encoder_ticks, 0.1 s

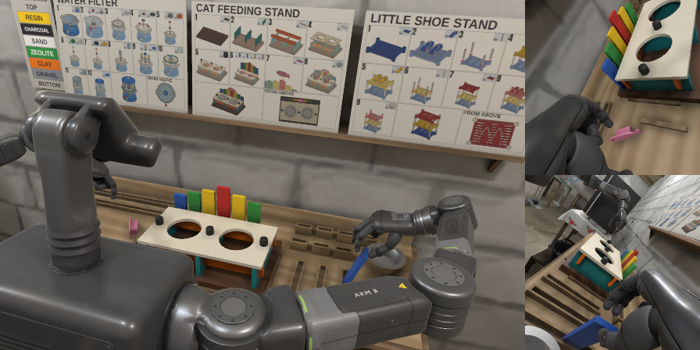R joints 97 63 -92 51 153 -98 -98, 496 -411 921, 1 43 -90, 1 90 43, 24, tips 15 27 125, 24 66 125, 6 66 125, -10 40 66, -21 39 59. L joints 108 78 -88 110 105 -64 -15, 459 312 950, 0 -1 -100, -70 72 -1, 41, tips 15 -8 124, 14 -85 125, 6 -43 74, -10 -40 66, -21 -39 60. Torso joints 200. Base. Camera -284 -342 1510, 86 22 -47, 26 -96 3
3146,2767,1001,2633,3788,931,930,24,15,27,125,24,66,125,6,66,125,-10,40,66,-21,39,59,3272,2941,1049,3299,3245,1319,1875,41,15,-8,124,14,-85,125,6,-43,74,-10,-40,66,-21,-39,60,200,0,0,2048

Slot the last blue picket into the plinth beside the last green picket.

3130,2759,1004,2616,3790,927,913,14,15,33,125,24,61,125,6,61,125,-10,40,66,-21,39,59,3272,2940,1049,3298,3245,1319,1875,41,15,-7,124,14,-85,125,6,-44,73,-10,-40,66,-21,-39,60,200,0,0,2048
